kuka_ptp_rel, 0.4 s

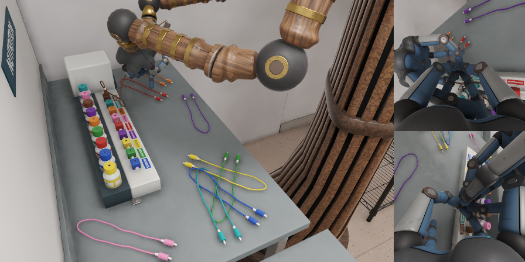R joints 23 29 -58 67 74 -75 5, 628 90 1039, -19 74 -64, 97 24 0, 6, tips 0 -13 161, 116 0 177, 0 13 161, -116 0 177. L joints 66 20 -79 94 56 -79 -13, 627 103 1068, 13 -63 -76, -86 31 -40, 9, tips 0 13 180, 14 0 180, -1 -15 179, -15 0 179. Torso joints 708. Base. Camera 219 988 1562, 19 -75 -63, -97 -24 1

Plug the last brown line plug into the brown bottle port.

R: PTP_REL {A1 0.03, A2 -0.02, A3 -0.01, A4 0.05, A5 -0.02, A6 -0.01, A7 0.01}
R: GRIP(0.0)
L: GRIP(0.0)
L: SET_thumb({thumb_x 0.0, thumb_y 2.8, thumb_z -0.5})
L: SET_index({index_x 0.9, index_y 0.0, index_z -0.5})
L: SET_middle({middle_x -0.6, middle_y 7.8, middle_z 1.1})
L: SET_ring({ring_x 2.3, ring_y 0.3, ring_z -0.2})
